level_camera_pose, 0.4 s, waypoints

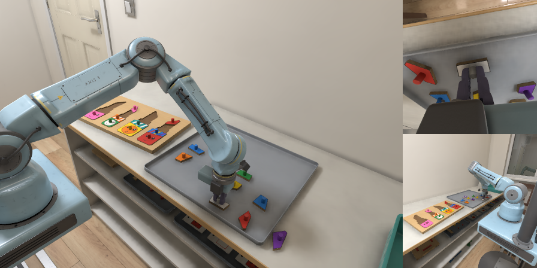R 82 609 567, -1 100 -1, -81 0 59, 11. Base. Camera 637, 2 55 83, 100 -4 0
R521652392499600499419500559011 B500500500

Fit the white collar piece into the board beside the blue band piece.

R519642394500600499412501547001
